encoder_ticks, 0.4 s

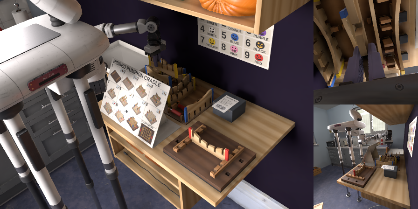R joints -63 97 79 119 79 97 37, 655 24 180, 0 0 -100, -100 6 0, 9. Torso joints 675. Base. Camera -325 -1027 1034, 52 59 -62, 68 -72 -11
1326,3150,2941,3402,2942,3147,2466,9,675,0,0,2048

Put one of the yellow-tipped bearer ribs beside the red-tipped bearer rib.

1477,3176,2957,3404,2926,3120,2315,0,675,0,0,2048
